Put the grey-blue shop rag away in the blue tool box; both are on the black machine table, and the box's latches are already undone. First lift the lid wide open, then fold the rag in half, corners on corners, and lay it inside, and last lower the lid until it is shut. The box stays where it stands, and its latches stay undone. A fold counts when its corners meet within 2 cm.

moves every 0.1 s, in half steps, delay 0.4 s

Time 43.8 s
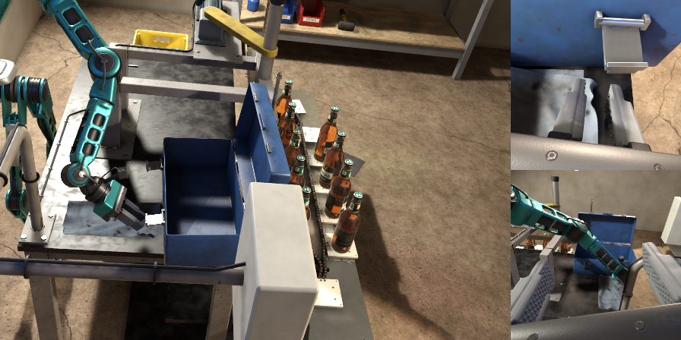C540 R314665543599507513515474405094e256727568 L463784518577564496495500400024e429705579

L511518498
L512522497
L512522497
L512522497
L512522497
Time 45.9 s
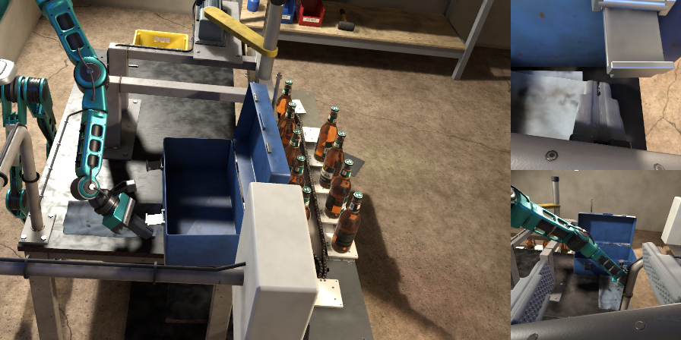C540 R314665543599507513515474405094e256727568 L468793517576564496494501400001e420711575

L503482530498498499500
L505490531
L505500523501498498500
L505508513500496497500
L502514501
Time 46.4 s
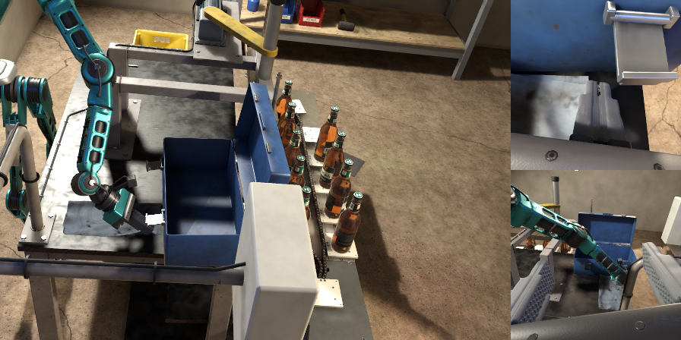C540 R314665543599507513515474405094e256727568 L469790520577564496495500400001e425709577

L501514491500496500500
hold
L500502497
hold
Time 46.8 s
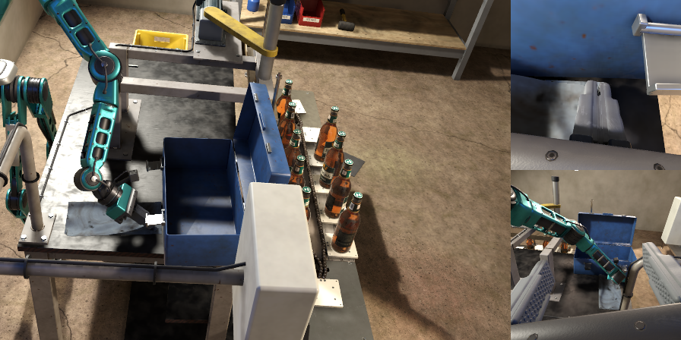C540 R314665543599507513515474405094e256727568 L470791524578563498498499400001e428708581

hold
L500500500500500500519
hold
L500500500
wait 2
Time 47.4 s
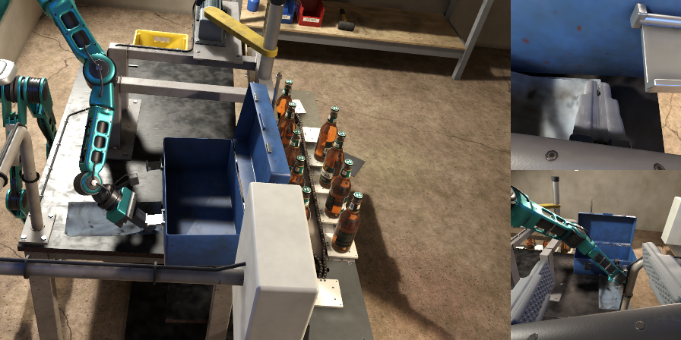C540 R314665543599507513515474405094e256727568 L470793523578563499499499400001e425710579

hold
L497498500
L483484500e513484499
L468466499500504500500
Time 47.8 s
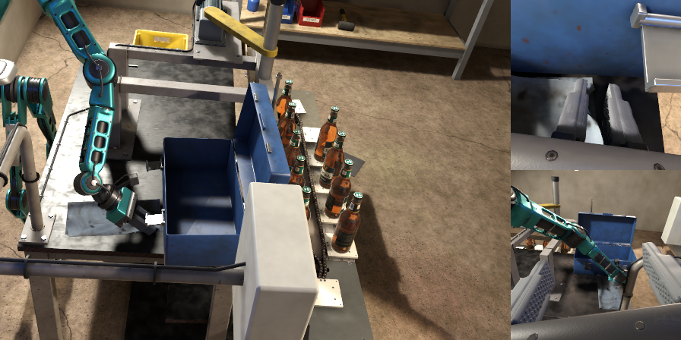C540 R314665543599507513515474405094e256727568 L470793523578563499499499400020e425710579

L452456502502516501500
L439454506502530504500
L439460506504544505500
L444472506504554505500
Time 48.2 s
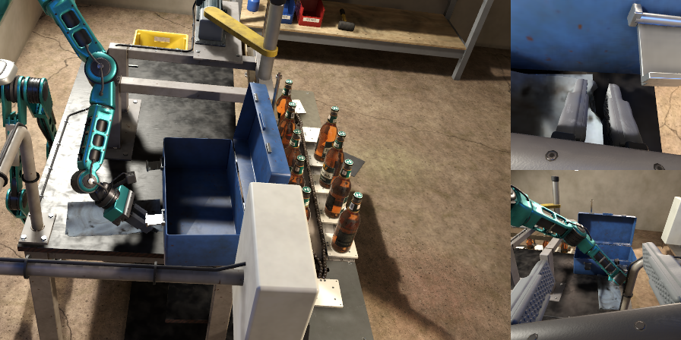C540 R314665543599507513515474405094e256727568 L466789523578563498498499400020e429706580

L444480509503558507500
L443484511504558508505
L443488508507558507500
L443496508507560507509
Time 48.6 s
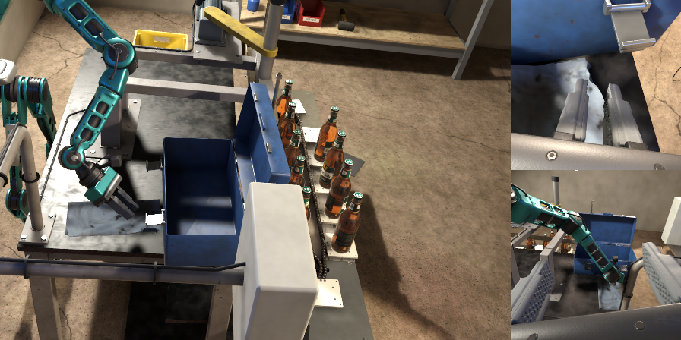C540 R314665543599507513515474405094e256727568 L453780524571566475467501406020e440698589

L440504508508560506500
L440512511511558505507
L440518511513556507500
L442520512513556507505
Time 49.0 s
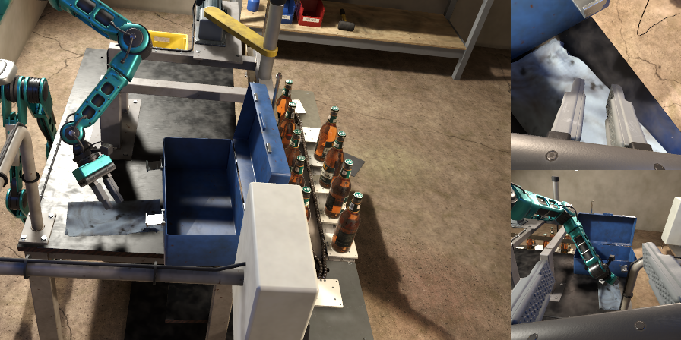C540 R314665543599507513515474405094e256727568 L442777526554570453433501426029e445693596

L446516510510552507500
L453514511508546506503
L463510508506536505500e502488497
L477508505506524502500
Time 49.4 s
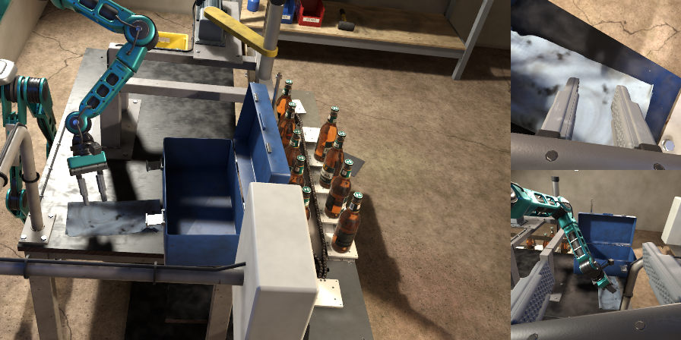C540 R314665543599507513515474405094e256727568 L428780528526577441408502462040e448689602

L489504502503512502500
hold
hold
L500500500
